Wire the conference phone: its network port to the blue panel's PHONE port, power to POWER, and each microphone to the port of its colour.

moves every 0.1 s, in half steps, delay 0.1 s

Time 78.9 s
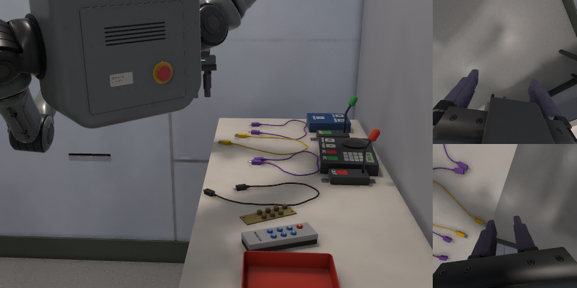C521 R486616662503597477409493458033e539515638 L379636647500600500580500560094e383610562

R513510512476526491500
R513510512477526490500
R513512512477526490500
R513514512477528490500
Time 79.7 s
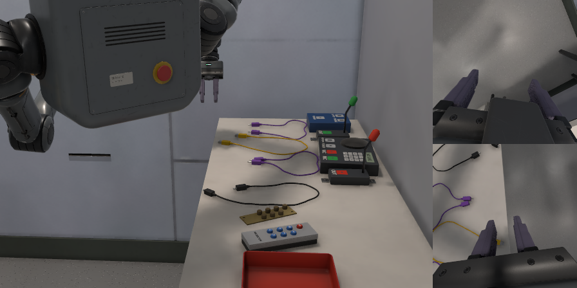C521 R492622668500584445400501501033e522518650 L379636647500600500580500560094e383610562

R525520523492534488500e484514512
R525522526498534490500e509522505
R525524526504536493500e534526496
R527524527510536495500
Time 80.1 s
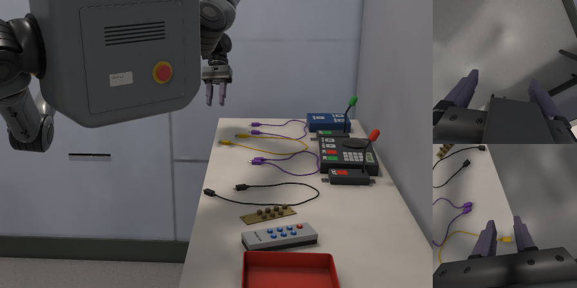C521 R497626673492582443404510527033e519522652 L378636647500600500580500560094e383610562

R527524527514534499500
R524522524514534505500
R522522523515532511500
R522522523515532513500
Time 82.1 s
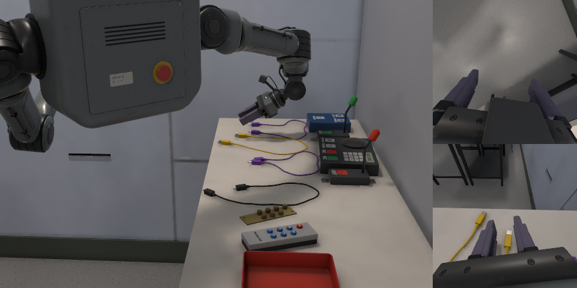C521 R518647696414550505497486599033e554570629 L379636647500600500580500560094e383610562

R505520507481528515500e488542492
R504524504485524511500
R503528500490518508500
R500520500
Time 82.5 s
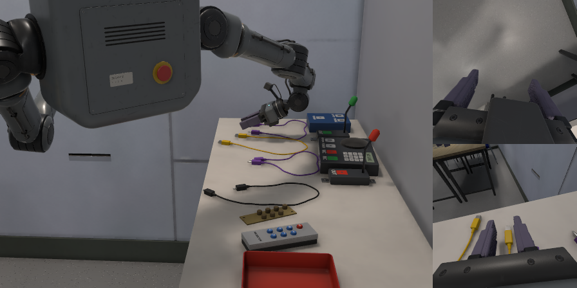C521 R519651697411543516516498599033e551580628 L379636647500600500580500560094e383610562

R499510501499502501500
hold
hold
hold
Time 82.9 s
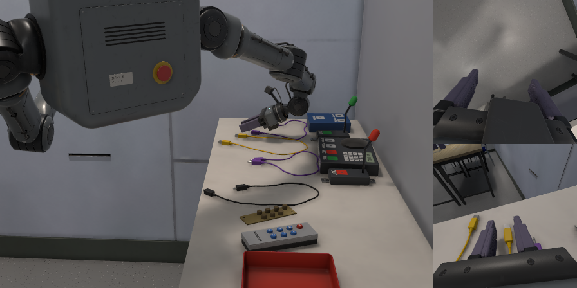C521 R519653697411542517519500598033e550582628 L379636647500600500580500560094e383610562

hold
hold
R501500499
hold
hold
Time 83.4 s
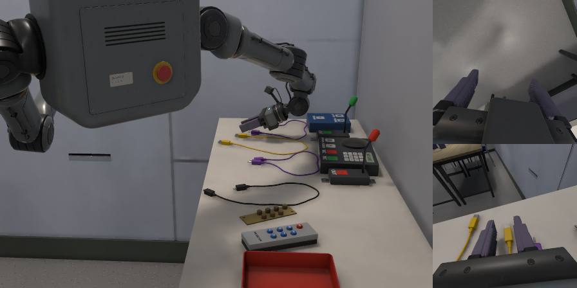C521 R519653697411542517519500598033e550582627 L379636647500600500580500560094e383610562

hold
R499510501
R501522501
R501526501
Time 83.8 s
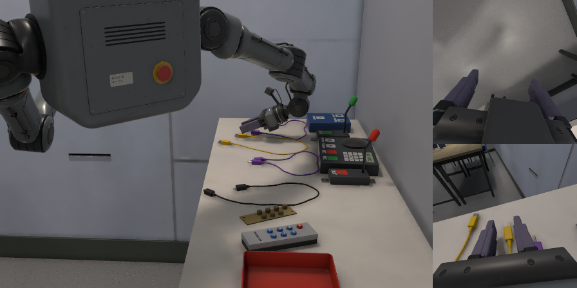C521 R519655697411542517519500598033e550582628 L379636647500600500580500560094e383610562

R502524504
R502516504
hold
hold
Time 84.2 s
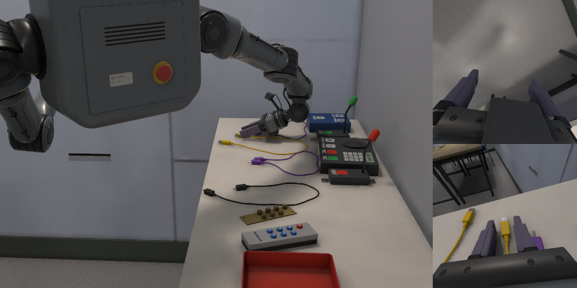C521 R520659698411542517519500598033e546583632 L379636647500600500580500560094e383610562

R501500499500500497475
hold
hold
hold
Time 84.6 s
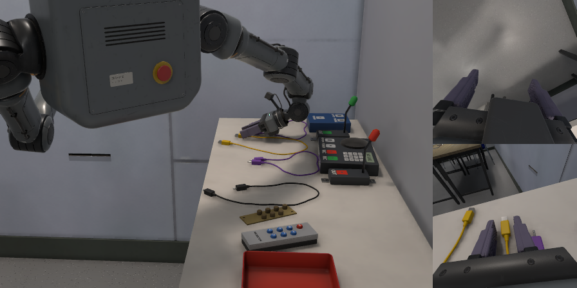C521 R520659697411543517519500598033e546583632 L379636647500600500580500560094e383610562

hold
hold
hold
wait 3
R507486501503500500500
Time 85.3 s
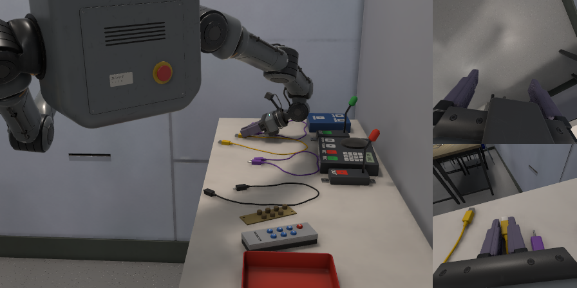C521 R520659697411543517519500598015e546583632 L379636647500600500580500560094e383610562

R516470504507498498500
R523462505517494491500
R529462504525488485500e519480491
R533468503526486483500e526474486
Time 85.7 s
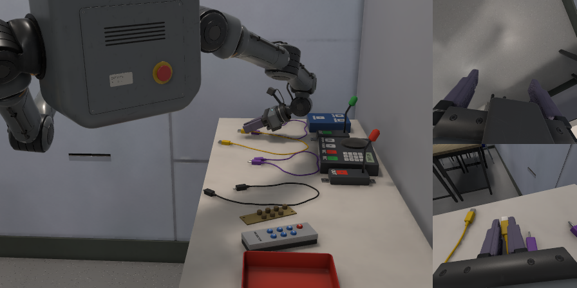C521 R523654698412545518517493598015e547581631 L379636647500600500580500560094e383610562

R538474505526486480500e528472487
R543480507526484480500e522466491
R544484508526484480500
R544488508525484479500
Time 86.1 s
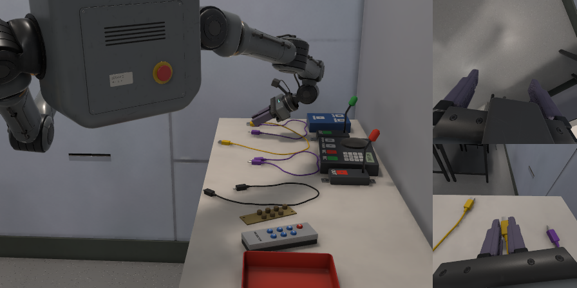C521 R531648699417553518503472596015e553575629 L379636647500600500580500560094e383610562

R544490508523484478500
R544490508522484476500
R546492509522484476500
R546494509520482478500
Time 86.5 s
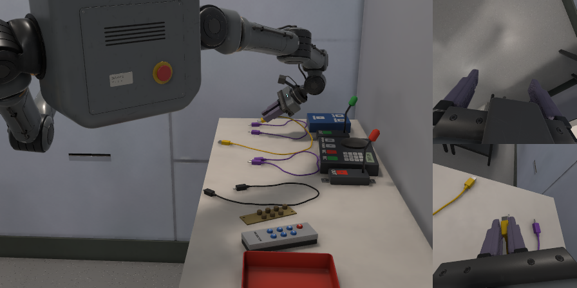C521 R541646701425563519485456589015e554569629 L379636647500600500580500560094e383610562

R544494508519482477500
R544494508519482477500
R544494508519482477500
R544494508517482475500
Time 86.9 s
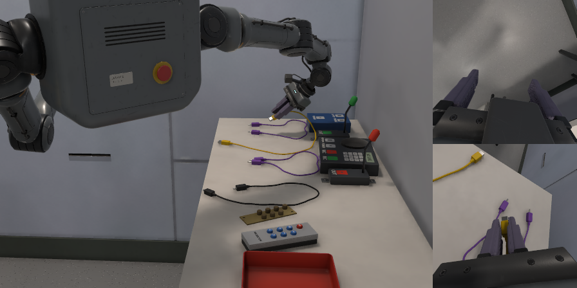C521 R551644703434572519465447578015e555563630 L379636647500600500580500560094e383610562

R544494508517482475500
R544494508517480475500
R547494508516480474500
R547496508516480474500
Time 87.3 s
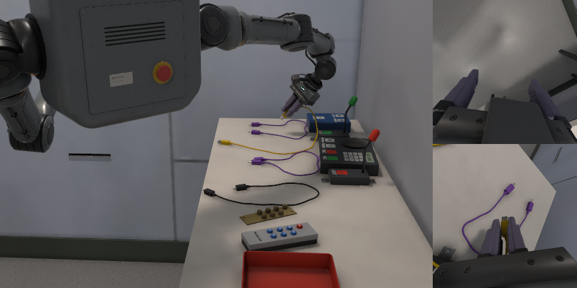C521 R561643705445581521445446564015e555560631 L379636647500600500580500560094e383610562

R547496508516480474500
R549496509514482475500
R549496509513482474500
R550496510514480472500
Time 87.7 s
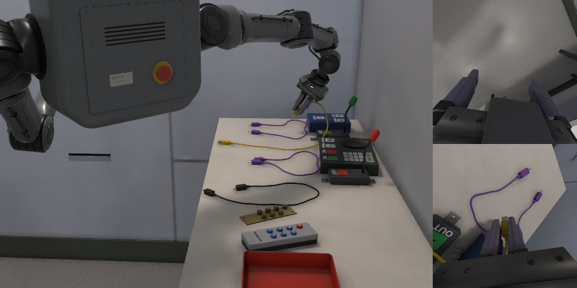C521 R571642706458588524427452548015e555558632 L379636647500600500580500560094e383610562

R551498509514480472500
R554498509513480474500
R557496509513482474500
R560496511513482471500
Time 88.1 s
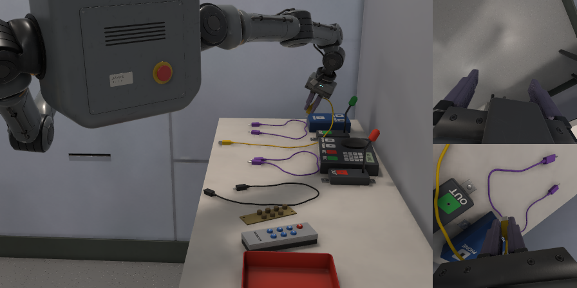C521 R582641708472592528412464531015e555557632 L379636647500600500580500560094e383610562

R563498511513482471500
R568498511513482471500
R576498512514484470500
R580502511516488471500
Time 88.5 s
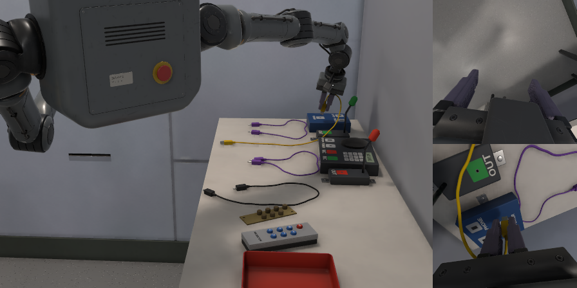C521 R596640710488593534403482515015e555557631 L379636647500600500580500560094e383610562

R578510509513490474500
R554520509509494481500
R524528506
R507522504
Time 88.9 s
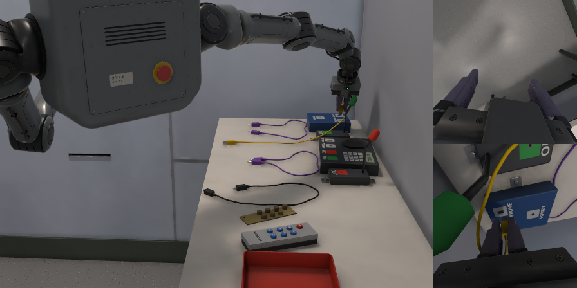C521 R611642712502591542400499506015e556559630 L379636647500600500580500560094e383610562

hold
R500500500
hold
hold
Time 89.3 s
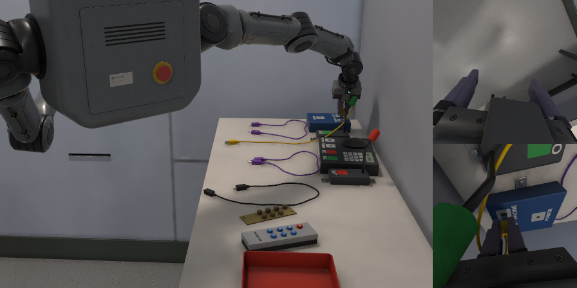C521 R612645713503590543400500507015e556560630 L379636647500600500580500560094e383610562

R501502501
R503506500500498500500
R503508500
R500510500
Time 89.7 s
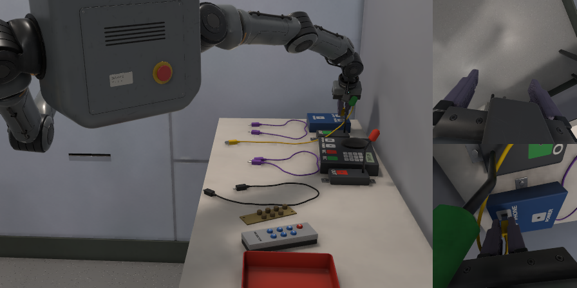C521 R612646713502590543400500506015e556560630 L379636647500600500580500560094e383610562

R500510500
R500510500
R500508500
hold
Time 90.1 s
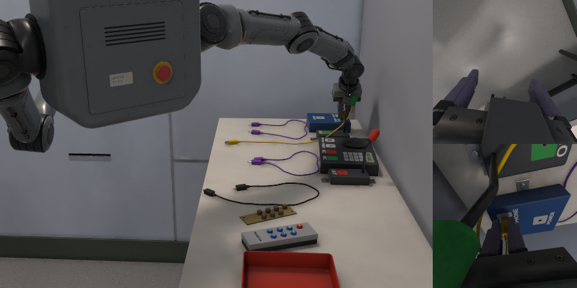C521 R612648713502590543400500506015e556560629 L379636647500600500580500560094e383610562

hold
hold
R501512499
R501520499
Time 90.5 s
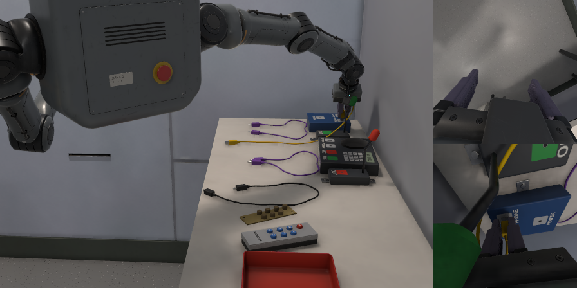C521 R612648713502590543400500506015e556560629 L379636647500600500580500560094e383610562

R503524497 Le500500500
R501524499
R500520500
hold
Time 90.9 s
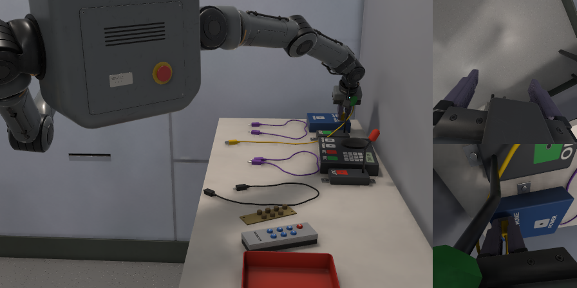C521 R612650713501590543400499505015e555563630 L378636647500600500580500560094e383610562

hold
hold
R502510491
R501500493
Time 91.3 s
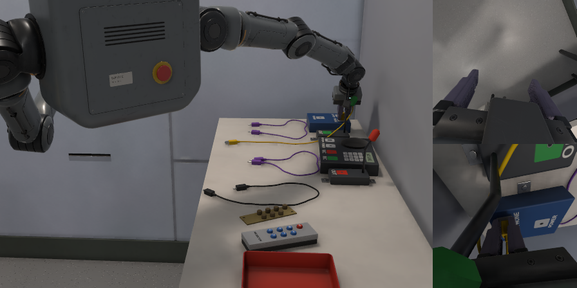C521 R612650713501590544400499505015e555564630 L378636647500600500580500560094e383610561

R501498496
hold
hold
R501498496
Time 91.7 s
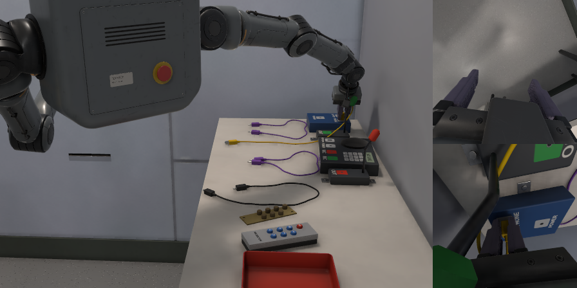C521 R612650713502590543400499505015e556562630 L379636647500600500580500560094e383610562

hold
hold
R501498496499500499510
R501500496499500499508
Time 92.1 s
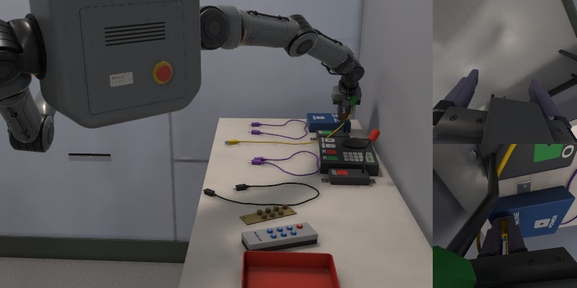C521 R612650713502590543400500506015e556562630 L379636647500600500580500560094e383610562

hold
hold
hold
hold
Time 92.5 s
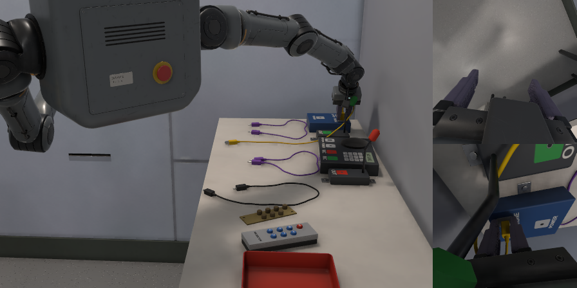C521 R613650713502590543400500506023e556562630 L379636647500600500580500560094e383610562

hold
hold
hold
R500496497500500500510
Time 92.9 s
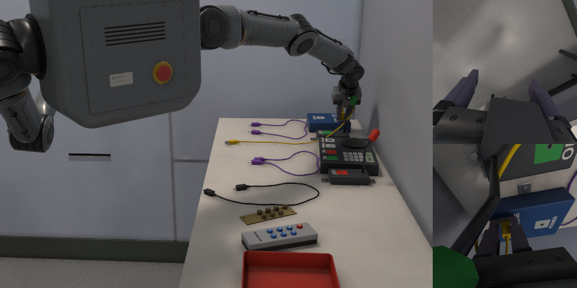C521 R613650713503590543400500506023e556562630 L379636647500600500580500560094e383610562

R501490496
R501484496e507494493 Le500500500
R500484497e505500494
R497482492e504502496
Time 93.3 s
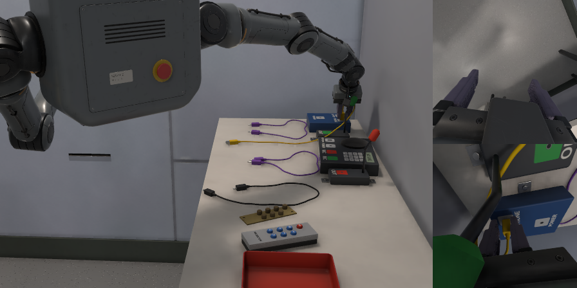C521 R613650712503590543400500506025e556560629 L379637647500600500580500560094e383609561

R497466494500496500500e501492499
R495464490497492500500
R487466488493482499500
R476478491489474501500
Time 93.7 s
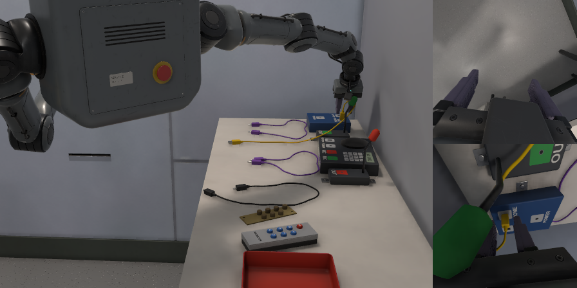C521 R612643710501591542400501501032e557560629 L379636647500600500580500560094e383610562

R466488496486468501500
R459494498486466501500
R457496496487466499500
R457498496487466499500
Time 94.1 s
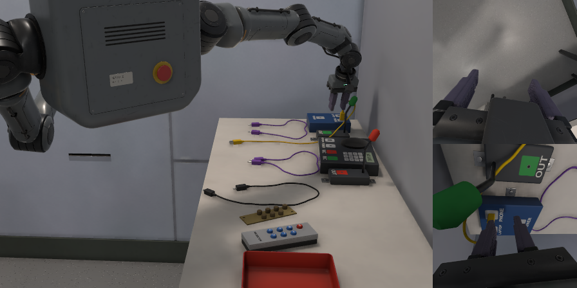C521 R605640709493595531403500477033e555555632 L379636647500600500580500560094e383610562

R456498498487466502500
R455496496487466502500
R452496497487466502500
R450496498487466505500
